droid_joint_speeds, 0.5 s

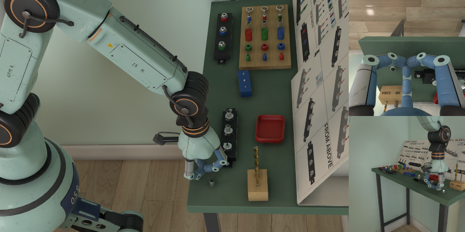R joints 7 16 112 2 41 -66, 420 -53 16, 0 0 -100, 53 85 0, 1, tips 0 -9 132, 7 5 132, -7 4 132. Torso joints 191. Camera 552 -797 958, -16 70 -70, 99 8 -15

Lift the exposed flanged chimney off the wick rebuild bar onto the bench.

[0.00, 0.06, 0.02, 0.00, -0.08, 0.00, 0.94, 0.000, 0.000, 0.000, 0.000, 0.000, 0.000, 0.000, 0.000, 0.000, 0.000]
